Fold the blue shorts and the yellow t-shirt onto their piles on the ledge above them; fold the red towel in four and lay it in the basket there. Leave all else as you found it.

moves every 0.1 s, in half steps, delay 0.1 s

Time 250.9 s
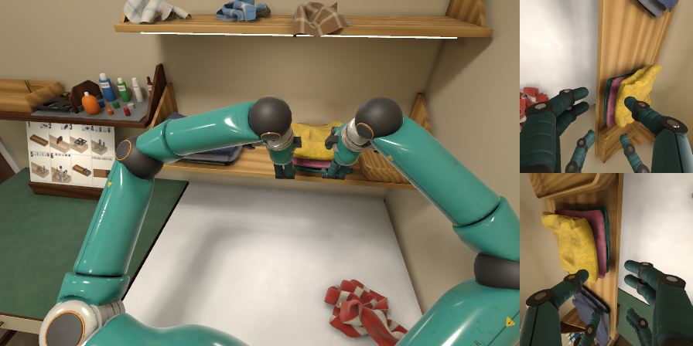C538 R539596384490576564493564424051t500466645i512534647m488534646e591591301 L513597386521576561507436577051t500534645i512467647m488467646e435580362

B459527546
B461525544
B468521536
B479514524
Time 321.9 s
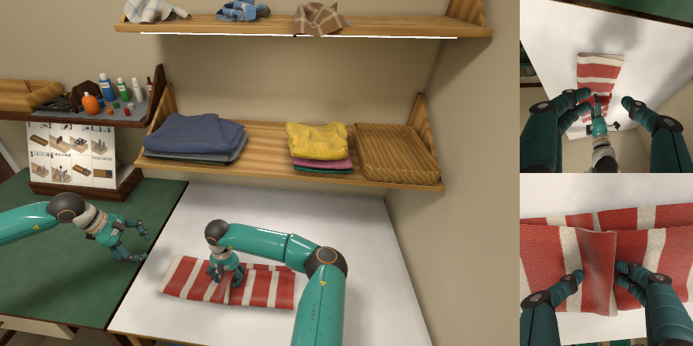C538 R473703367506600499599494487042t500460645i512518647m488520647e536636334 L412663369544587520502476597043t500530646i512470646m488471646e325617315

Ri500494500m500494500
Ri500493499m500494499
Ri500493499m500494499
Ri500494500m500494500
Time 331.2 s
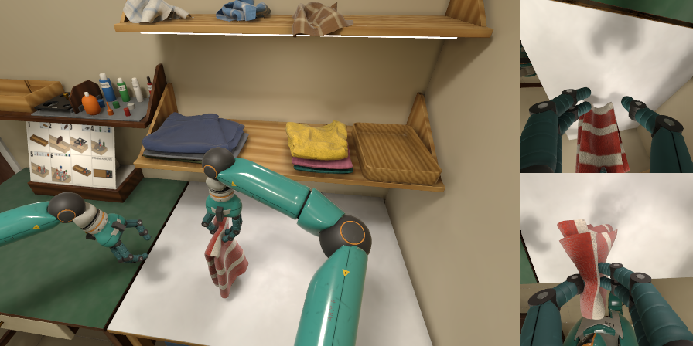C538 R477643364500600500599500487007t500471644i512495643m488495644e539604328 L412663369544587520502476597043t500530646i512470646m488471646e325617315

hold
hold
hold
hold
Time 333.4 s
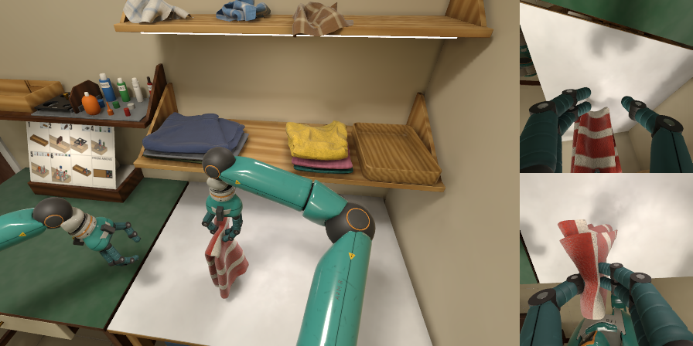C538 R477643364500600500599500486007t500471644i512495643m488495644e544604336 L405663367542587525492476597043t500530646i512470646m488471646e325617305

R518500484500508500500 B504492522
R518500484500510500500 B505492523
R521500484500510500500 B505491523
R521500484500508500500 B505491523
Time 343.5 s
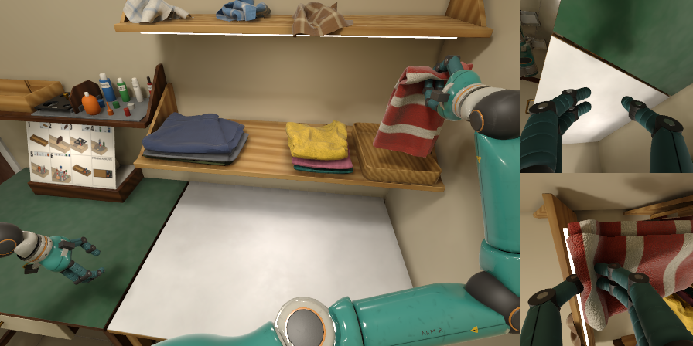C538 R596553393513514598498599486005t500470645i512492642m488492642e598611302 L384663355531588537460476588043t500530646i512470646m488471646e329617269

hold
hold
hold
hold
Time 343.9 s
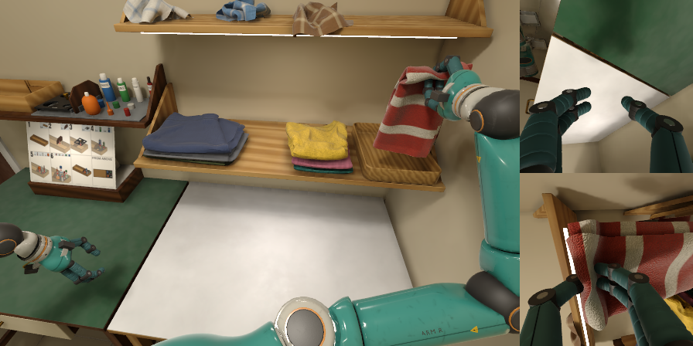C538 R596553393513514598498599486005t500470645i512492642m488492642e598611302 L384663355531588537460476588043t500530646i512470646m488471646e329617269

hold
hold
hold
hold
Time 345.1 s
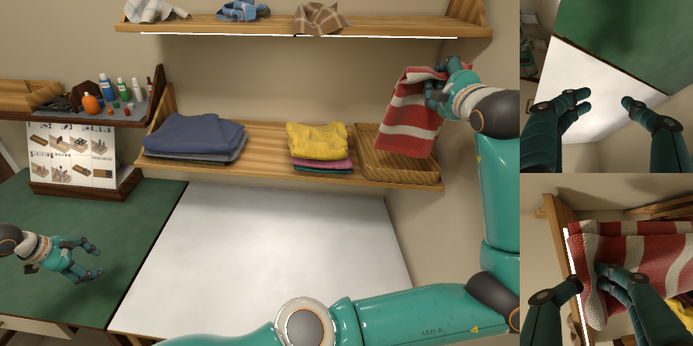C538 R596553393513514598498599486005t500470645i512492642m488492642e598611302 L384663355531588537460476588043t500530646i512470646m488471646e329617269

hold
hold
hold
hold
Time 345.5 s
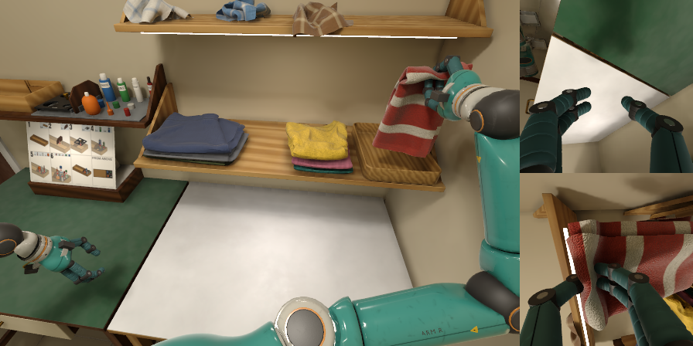C538 R596553393513514598498599486005t500470645i512492642m488492642e598611302 L384663355531588537460476588043t500530646i512470646m488471646e329617269

hold
hold
hold
hold
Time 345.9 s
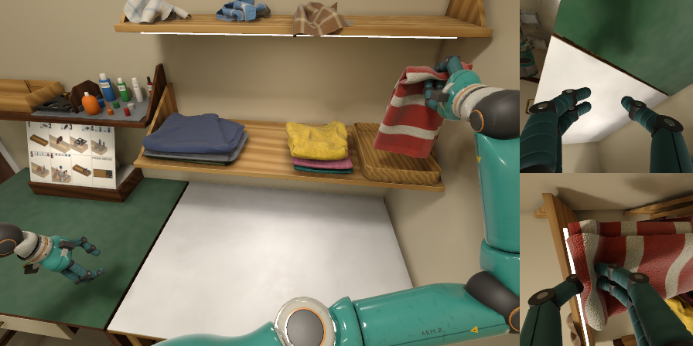C538 R596553393513514598498599486005t500470645i512492642m488492642e598611302 L384663355531588537460476588043t500530646i512470646m488471646e329617269

hold
hold
hold
hold
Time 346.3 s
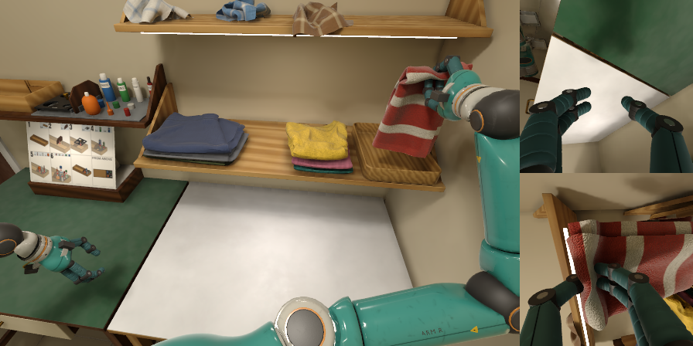C538 R596553393513514598498599486005t500470645i512492642m488492642e598611302 L384663355531588537460476588043t500530646i512470646m488471646e329617269

hold
hold
hold
hold
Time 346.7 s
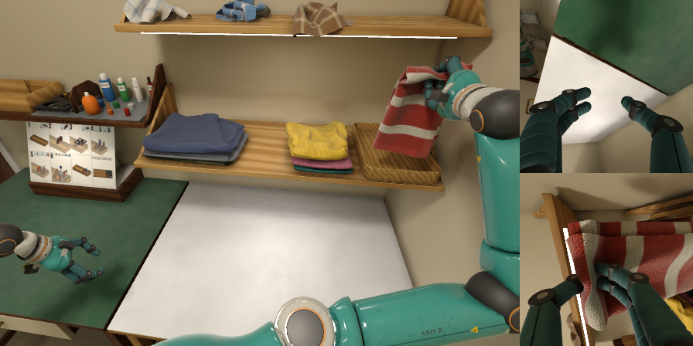C538 R596553393513514598498599486005t500470645i512492642m488492642e598611302 L384663355531588537460476588043t500530646i512470646m488471646e329617269

hold
hold
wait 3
R500500500
R502502507502500501500
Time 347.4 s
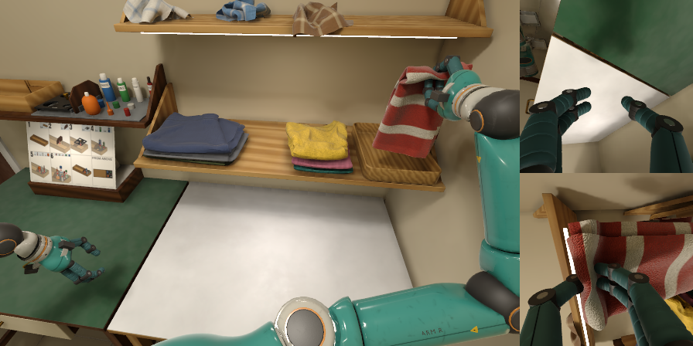C538 R596553393513514598498599486005t500470645i512492642m488492642e598611302 L384663355531588537460476588043t500530646i512470646m488471646e329617269

R504506514504500501500
R506508518
R506508521503500500500
R507508523506500499500
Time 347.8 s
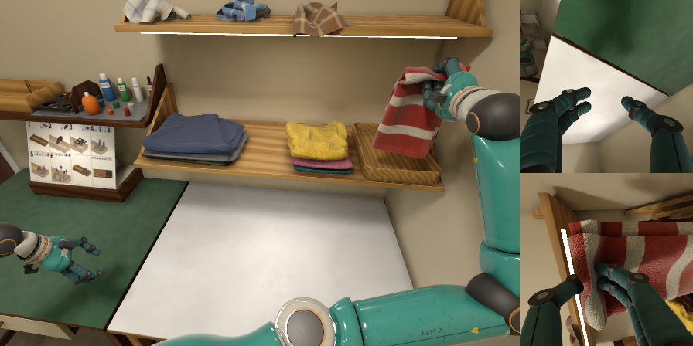C538 R597555396513512598498599488005t500470645i512492642m488492642e598612302 L384663355531588537460476588043t500530646i512470646m488471646e329617269

R505508525
R507508526504500501500e501506511
R507508529506500499500
R507506532
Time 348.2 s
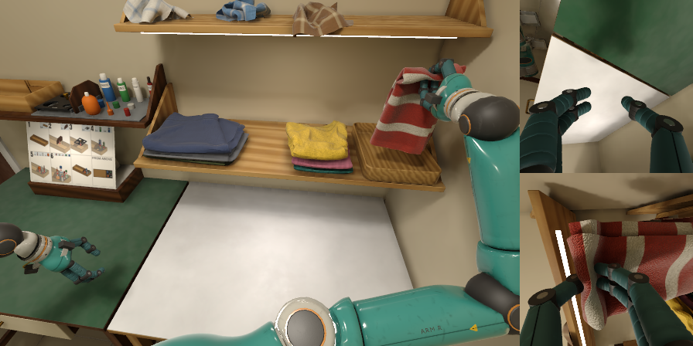C538 R598556401513510599498600491005t500470645i512492642m488492642e598613303 L384663355531587537460476588043t500530646i512470646m488471646e329617269

R506506533506502499500
R506506536
R507504539506500499500
R507502545
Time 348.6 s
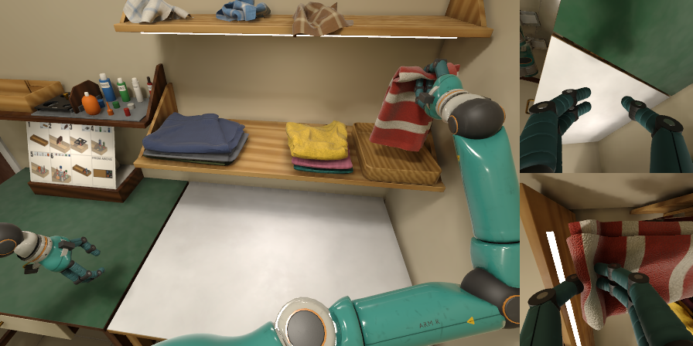C538 R599558409514506599499600494005t500470645i512492642m488492642e598612305 L384663355531587537460476588043t500530646i512470646m488471646e329617269

R509502549
R510500554
R510502557
R509502562
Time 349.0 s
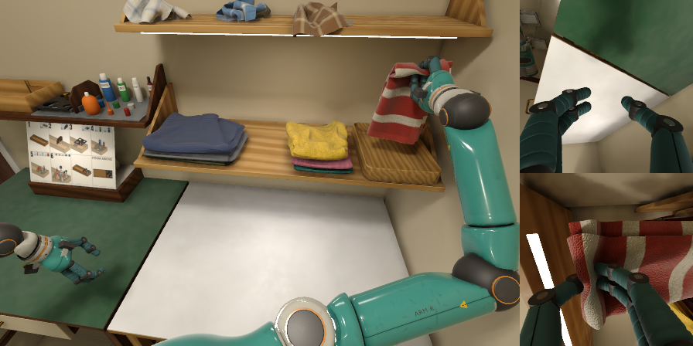C538 R601558420513505599499600495005t500470645i512491642m488492642e597610312 L384663355531588537460476588043t500530646i512470646m488471646e329617269

R511500566
R511500566
R509500564
R509502562
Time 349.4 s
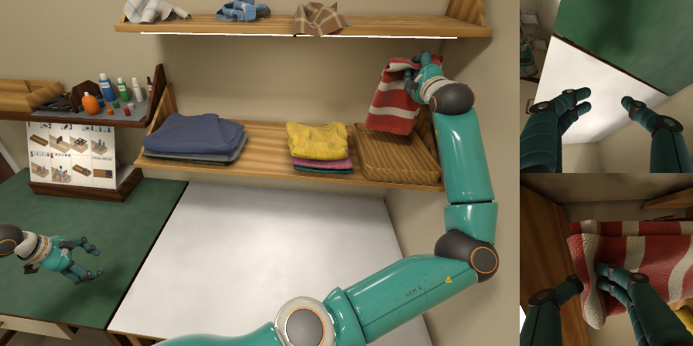C538 R603558434513505599499600495005t500470645i512491642m488492642e593608323 L384663355531588537460476588043t500530646i512470646m488471646e329617269

R510502560503502500500
R510500554
R508502548
R506502541502500501500
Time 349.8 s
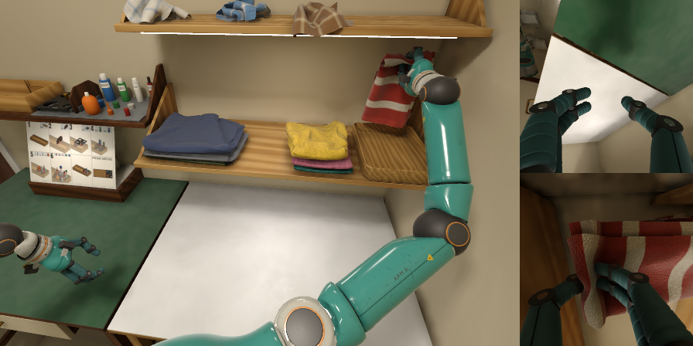C538 R605558447513504599500600496005t500470645i512491642m488492642e587606335 L384663355531588537460476588043t500530646i512470646m488471646e329617269

R505504535
R504506529499500502500
R504510527496500502500
R502512517496502502500
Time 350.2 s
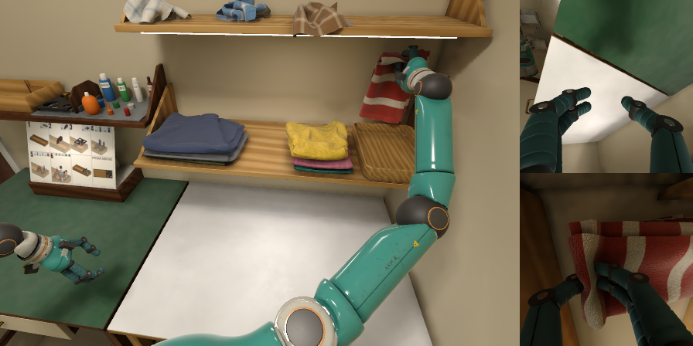C538 R607559455513505599499600495005t500470645i512491642m488492642e582604343 L384663355531588537460476588043t500530646i512470646m488471646e329617269

R501516506496502502500
R501522498494500501500
R501526496494500501500
R501524493496500502500
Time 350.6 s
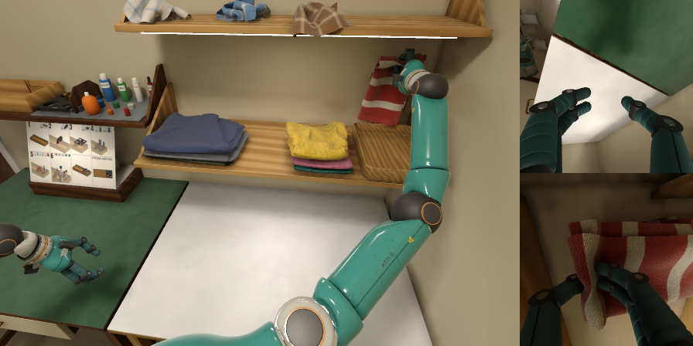C538 R607563457513509599499600491005t500470645i512492642m488492642e580604344 L384663355531587537460476588043t500530646i512470646m488471646e329617269

R499520492496500502500
R499516489494500501500
R497514487494500501500
R497512485
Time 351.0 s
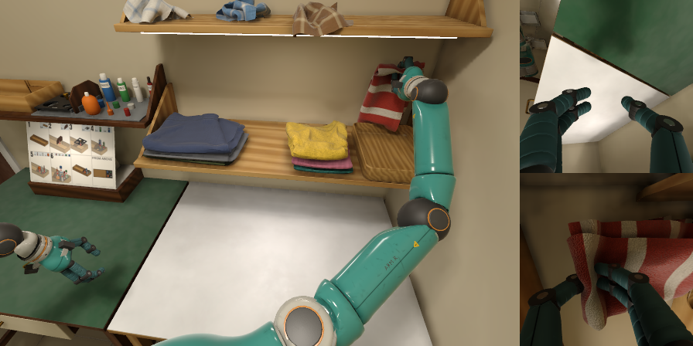C538 R607568456513513598498599487005t500470645i512492642m488492642e583606341 L384663355531587537460476588043t500530646i512470646m488471646e329617269

R497512485496500502500
R498510480496500502500
R496506479497500500500
R498506477497500500500
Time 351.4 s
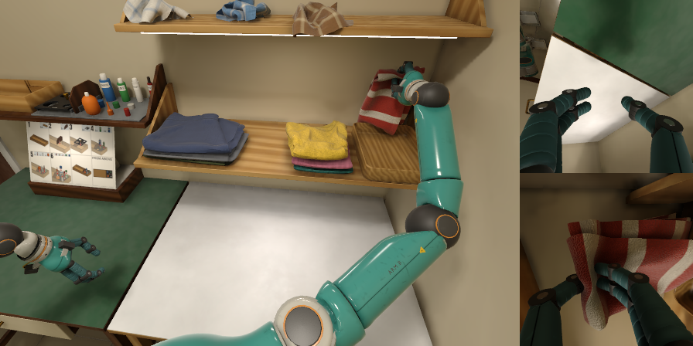C538 R606571452513516598498599484006t500470645i512492642m488492642e586606337 L384663355531588537460476588043t500530646i512470646m488471646e329617269

R498506480496500502500
R498504480496500502500
R496502479497500500500
R496502479497500500500
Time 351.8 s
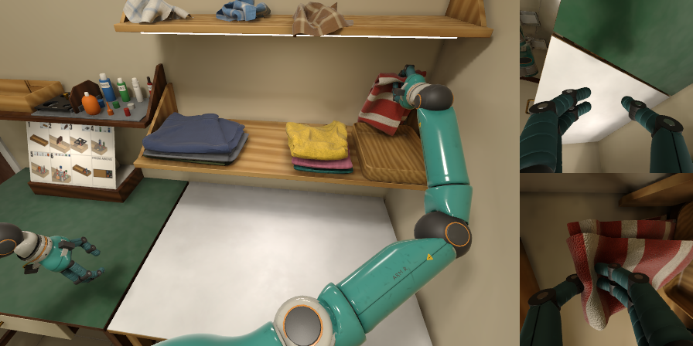C538 R605572447513519597497598481006t500470645i512492642m488493642e589607332 L384663355531587537460476588043t500530646i512470646m488471646e329617269

R498500480
R499500489
hold
R500500500
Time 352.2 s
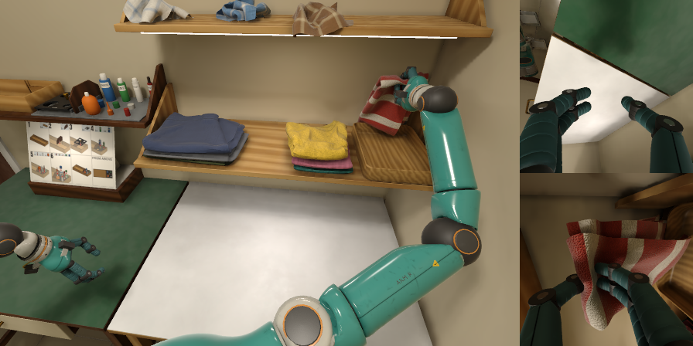C538 R605573443513520597497598480006t500470645i512492642m488493642e590607329 L384663355531587537460476588043t500530646i512470646m488471646e329617269

hold
hold
hold
hold
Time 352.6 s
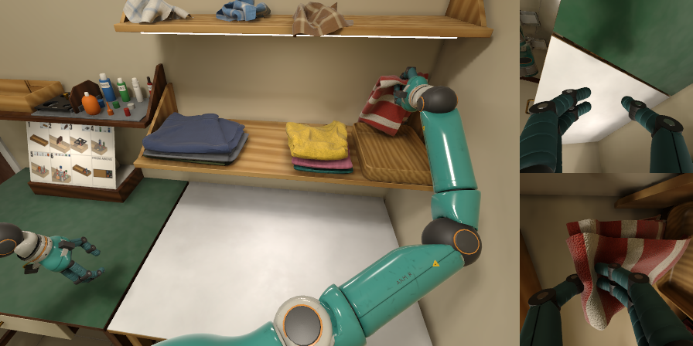C538 R605573443513520597497598480006t500470645i512492642m488493642e590607329 L384663355531588537460476588043t500530646i512470646m488471646e329617269

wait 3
R498500499
R498504490496500502500
R498510480493500502500
R497512475490500502500
R497516472489500501500
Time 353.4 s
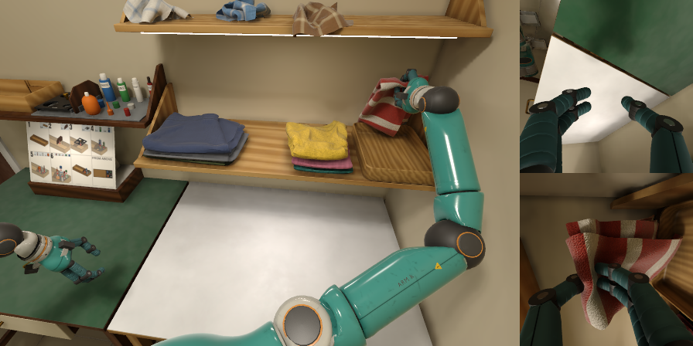C538 R605574441513524596497597476006t500470645i512492643m488493642e591607327 L384663355531587537460476588043t500530646i512470646m488471646e329617269

R495518468486500501500e507506488
R495520465485500503500
R495520465485500503500
R495524465485502503500
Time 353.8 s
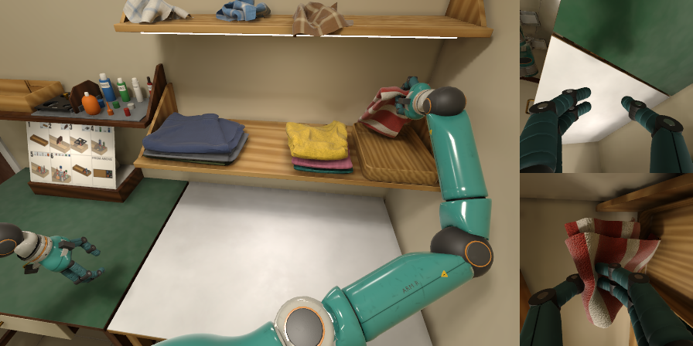C538 R603579433512534593495594466006t500470645i512492643m488493643e593608324 L384663355531588537460476588043t500530646i512470646m488471646e329617269

R495524465485500503500
R495526468483500502500
R497524472485500503500m500486491
R495522475487500503500
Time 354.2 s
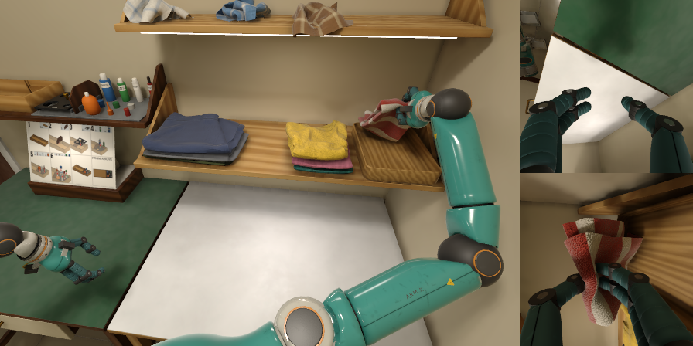C538 R603585426512545588494589455006t500471645i512493643m488494643e594608320 L384663355531587537460476588043t500530646i512470646m488471646e329617269

R498520477487500503500
R498516480489500501500
R498508490
hold
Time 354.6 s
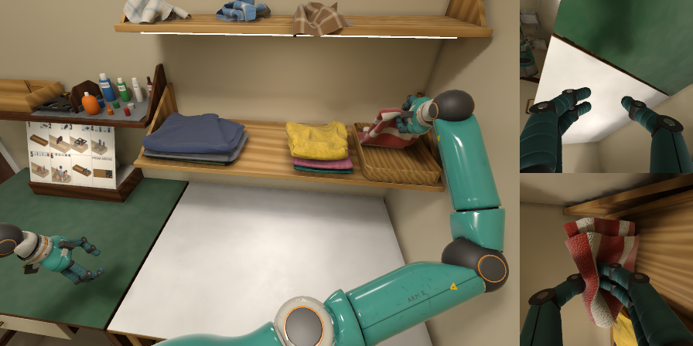C538 R602589421511552584493585448006t500471645i512493644m488494644e595608317 L384663355531587537460476588043t500530646i512470646m488471646e329617269

hold
hold
R500500500
hold
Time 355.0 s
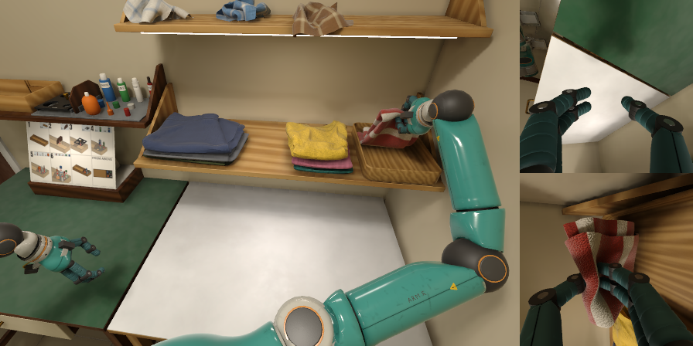C538 R602589421511553584493585448006t500471645i512493644m488494644e595608317 L384663355531587537460476588043t500530646i512470646m488471646e329617269

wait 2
R501502498499500502500
R499508492494500501500
R499514486490500502500
R498520480487502503500
R498526477485502503500
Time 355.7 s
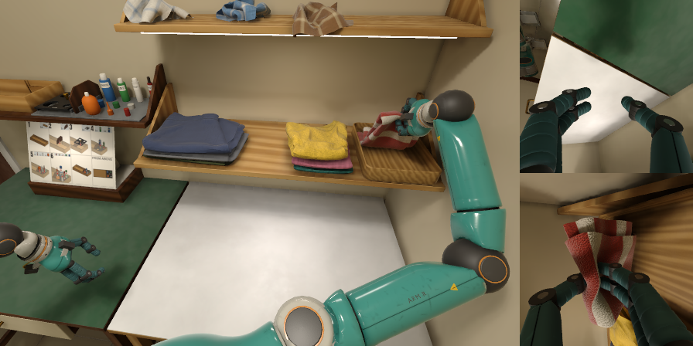C538 R602591420510556582493583445006t500471644i512493644m488494644e595608317 L384663355531587537460476588043t500530646i512470646m488471646e329617269

R496530476482500503500
R496532476480500502500
R496532476480500502500
R496532476479500504500
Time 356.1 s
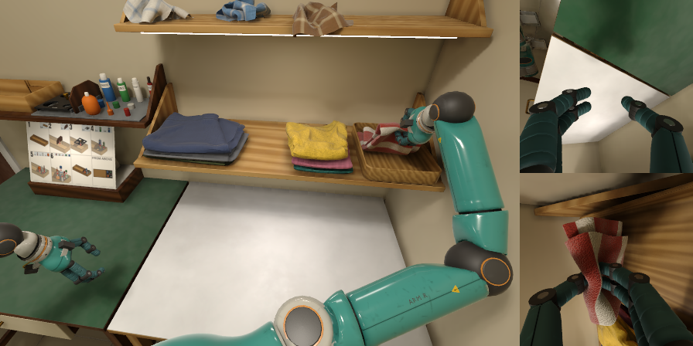C538 R601597414510566574491575434006t500472644i512494644m488495644e595608315 L384663355531587537460476588043t500530646i512470646m488471646e329617269

R498530477479500504500i500485490e499504507
R498528480482500503500
R497526485483500502500
R497520487485500503500
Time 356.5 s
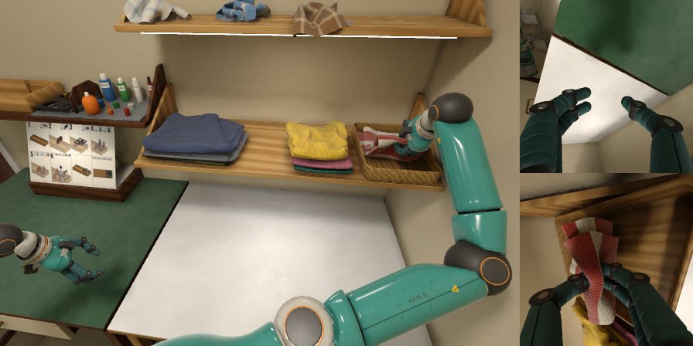C538 R600604409508577564490564424006t500473644i512495644m488495644e595608316 L384663355531587537460476588043t500530646i512470646m488471646e329617269

R498510493
R500504497497500500500
hold
hold
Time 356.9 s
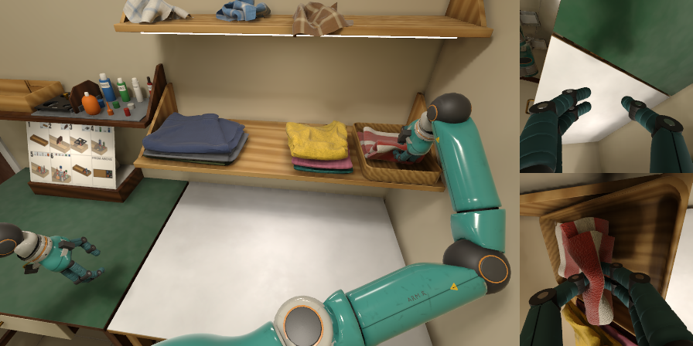C538 R600607407507581558489559420006t500473644i512495644m488496644e595608316 L384663355531588537460476588043t500530646i512470646m488471646e329617269

hold
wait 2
R499502494494500501500
R499504489490500502500
R497506487489502501500
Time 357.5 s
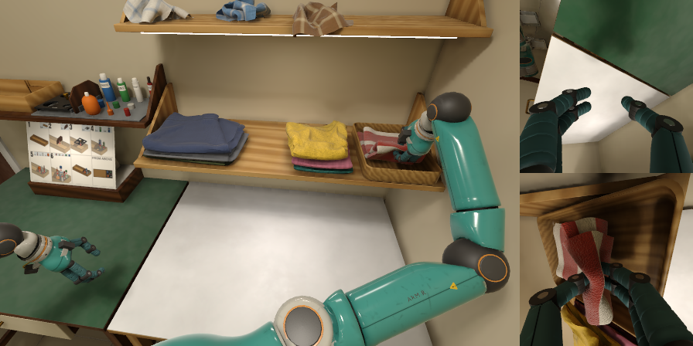C538 R600607406507582556489557418006t500473644i512495645m488496645e595608317 L384663355531587537460476588043t500530646i512470646m488471646e329617269

R497506487489502501500
hold
R500500497
hold
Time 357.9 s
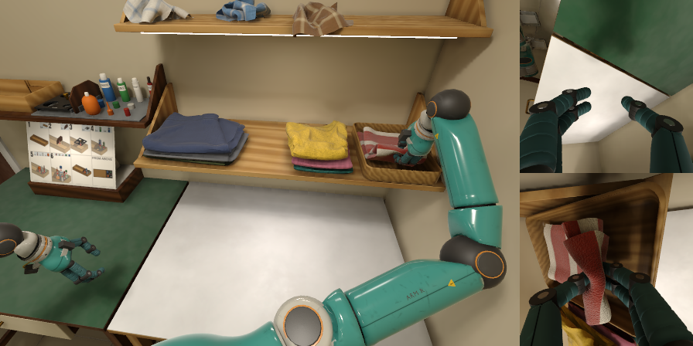C538 R600608404507586551488552415006t500473644i512495645m488496645e594608318 L384663355531588537460476588043t500530646i512470646m488471646e329617269

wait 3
R500498500t500521492i500487491m500487491
R500496497t500511498i500506499m500505499
R500496497497500500500t500497501i500527502m500523502
R500496497t500491502i500531502m500536502
R500496500t500488502i500528501m500534501
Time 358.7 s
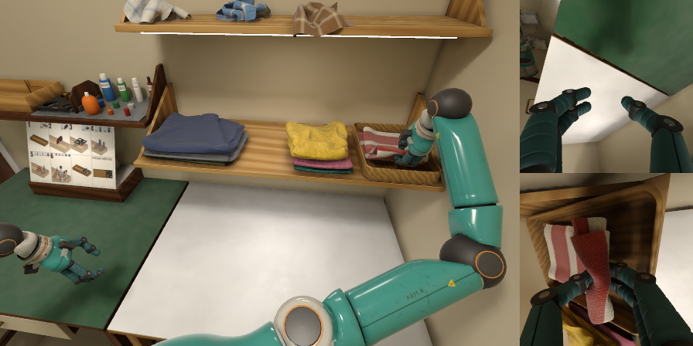C538 R600608404507586551488551415013t500475644i512505645m488505646e594607319 L384663355531587537460476588043t500530646i512470646m488471646e329617269

R500494500t500492501i500520500m500521500
R500496497t500497500i500510500m500513499
R500496497
R500494497
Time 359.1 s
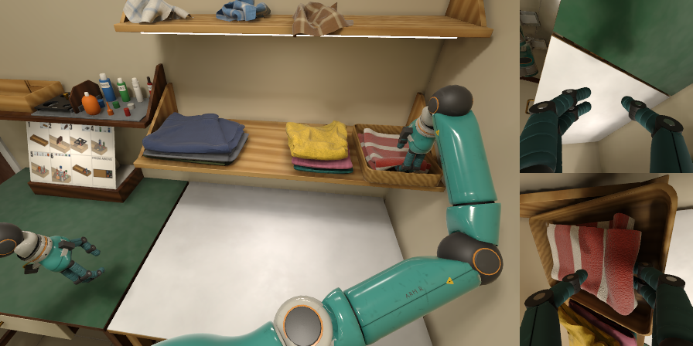C538 R600607404507586550488551415053t500464646i512534647m488535647e594607320 L384663355531588537460476588043t500530646i512470646m488471646e329617269

R500494497499500502500
R500496497m500501500
R500496497498500499500
R500494497m500499500
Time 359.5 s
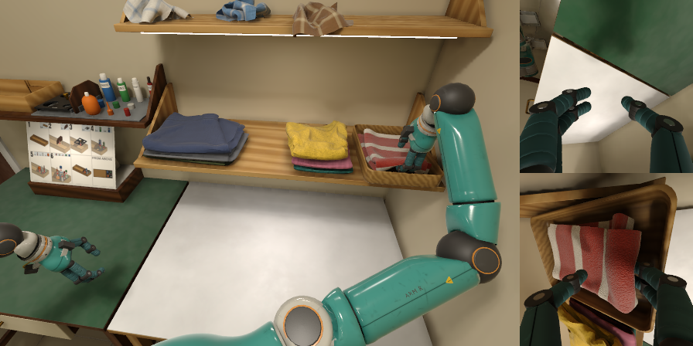C538 R599606403506587550488550414055t500464645i512534647m488538646e593607321 L384663355531588537460476588043t500530646i512470646m488471646e329617269

Rm500498500
R498496499499500502500m500497501
R500494497
Rm500498500
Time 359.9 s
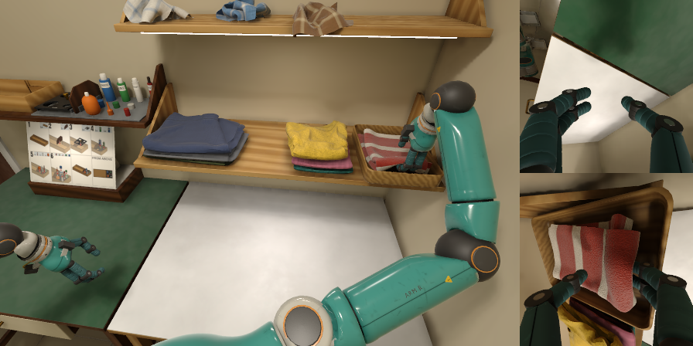C538 R599605402507587549488550414055t500464645i512534647m488537646e593607321 L384663355531587537460476588043t500530646i512470646m488471646e329617269

R500496500
R498494499498500499500m500499500
R498492496
R497488485503500500500
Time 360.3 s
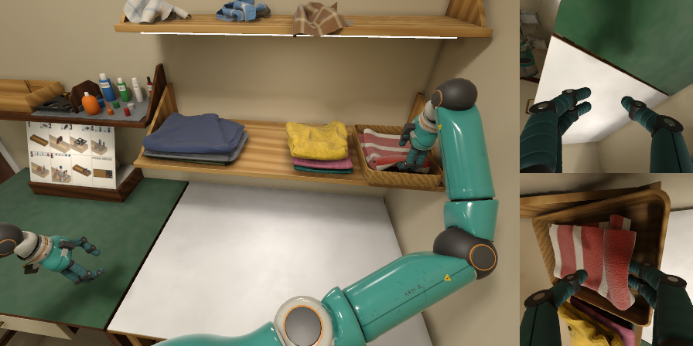C538 R599603402507587548488549414054t500464645i512534647m488535646e593607323 L384663355531587537460476588043t500530646i512470646m488471646e329617269

R497484472506500499500
R495480468508500499500
R493478468508500499500
R491480470508498499500
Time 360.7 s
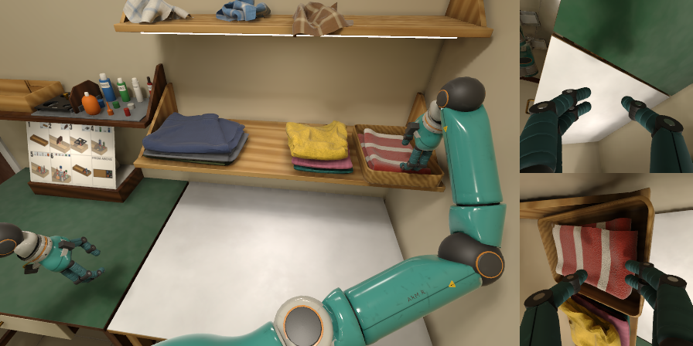C538 R599600397507585552488552416054t500464645i512534647m488535647e594607319 L384663355531587537460476588043t500530646i512470646m488471646e329617269

R491480470508500499500
R491480470508500499500e505496465
R488480470511500499500e505492455
R486480470511500499500e504494454
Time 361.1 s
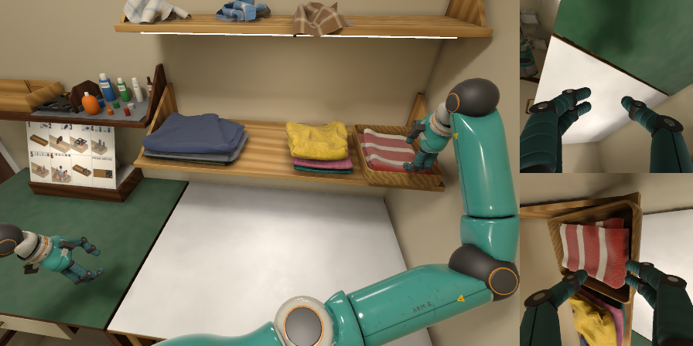C538 R597595390508582557489558419054t500464645i512534647m488535647e596607312 L384663355531588537460476588043t500530646i512470646m488471646e329617269

R483480470511498499500e501492457
R480480474511498499500e501496464
R482480475511500499500
R489488486
